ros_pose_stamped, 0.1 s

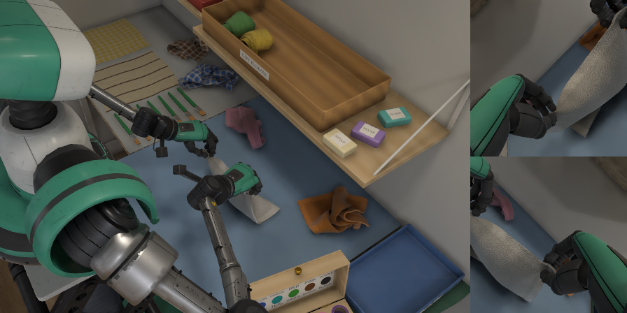R 407 -67 149, 29 9 -95, 91 28 30, 0, tips 15 42 123, 21 57 126, 4 56 125, -13 52 121, -28 54 109. L 409 116 115, 28 -9 -96, -91 29 -29, 1, tips 16 -43 122, 21 -59 125, 4 -58 124, -12 -54 122, -27 -56 109. Base. Camera -26 -653 1092, 38 55 -75, 83 -56 1
right_pose: {position: {x: 0.4066, y: -0.0665, z: 0.1490}, orientation: {x: 0.586, y: 0.796, z: 0.121, w: 0.090}}
right_gripper: {position: 0.0000}
right_thumb: {thumb_x: 0.0153, thumb_y: 0.0422, thumb_z: 0.1228}
right_index: {index_x: 0.0207, index_y: 0.0567, index_z: 0.1255}
right_middle: {middle_x: 0.0042, middle_y: 0.0560, middle_z: 0.1246}
right_ring: {ring_x: -0.0127, ring_y: 0.0516, ring_z: 0.1213}
right_little: {little_x: -0.0279, little_y: 0.0535, little_z: 0.1093}
left_pose: {position: {x: 0.4086, y: 0.1157, z: 0.1153}, orientation: {x: -0.582, y: 0.799, z: -0.120, w: 0.086}}
left_gripper: {position: 0.0009}
left_thumb: {thumb_x: 0.0157, thumb_y: -0.0428, thumb_z: 0.1223}
left_index: {index_x: 0.0208, index_y: -0.0592, index_z: 0.1252}
left_middle: {middle_x: 0.0038, middle_y: -0.0583, middle_z: 0.1244}
left_ring: {ring_x: -0.0123, ring_y: -0.0541, ring_z: 0.1220}
left_little: {little_x: -0.0275, little_y: -0.0562, little_z: 0.1095}
base: {forward: 0.0000, left: 0.0000, turn_left: 0.000}

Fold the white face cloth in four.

right_pose: {position: {x: 0.3895, y: -0.0657, z: 0.1339}, orientation: {x: 0.588, y: 0.799, z: 0.103, w: 0.073}}
right_thumb: {thumb_x: 0.0169, thumb_y: 0.0539, thumb_z: 0.1182}
right_index: {index_x: 0.0202, index_y: 0.0476, index_z: 0.1220}
right_middle: {middle_x: 0.0044, middle_y: 0.0533, middle_z: 0.1234}
right_little: {little_x: -0.0280, little_y: 0.0534, little_z: 0.1093}
left_pose: {position: {x: 0.3917, y: 0.1160, z: 0.1002}, orientation: {x: -0.584, y: 0.802, z: -0.102, w: 0.072}}
left_gripper: {position: 0.0000}
left_thumb: {thumb_x: 0.0168, thumb_y: -0.0528, thumb_z: 0.1185}
left_index: {index_x: 0.0209, index_y: -0.0502, index_z: 0.1221}
left_middle: {middle_x: 0.0042, middle_y: -0.0554, middle_z: 0.1229}
left_ring: {ring_x: -0.0123, ring_y: -0.0540, ring_z: 0.1220}
left_little: {little_x: -0.0274, little_y: -0.0571, little_z: 0.1095}
